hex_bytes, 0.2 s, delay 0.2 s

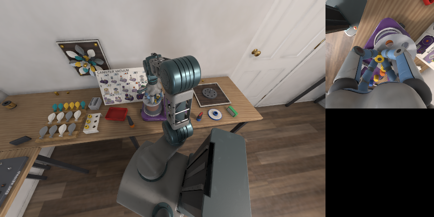R -59 566 517, 1 100 0, 12 0 99, 22, tips 0 -20 157, 19 0 158, 0 21 157, -21 0 157. Base. Head -69 52. Camera 778, 0 79 62, 100 0 0

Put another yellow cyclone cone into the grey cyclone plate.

800800800800800800D9B8007718358E980086B8008D9860723800860800800800800800
